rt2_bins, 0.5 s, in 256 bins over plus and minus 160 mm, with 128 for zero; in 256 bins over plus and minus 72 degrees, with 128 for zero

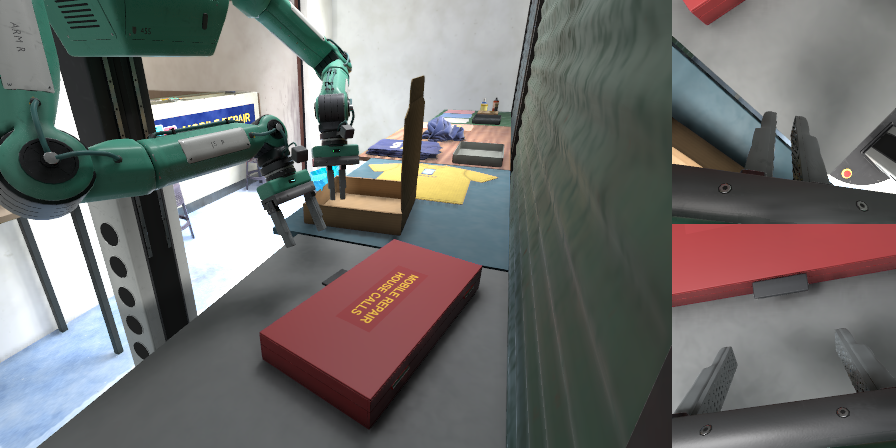R 426 -27 126, 46 -10 -88, -21 -98 0, 85. L 408 170 141, 17 -24 -95, -82 -57 0, 14. Base. Camera 779 -627 448, -39 83 -40, 91 42 -1

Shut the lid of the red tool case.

0 95 135 163 133 148 129 57 128 128 128 128 128 128 223 128 128 128
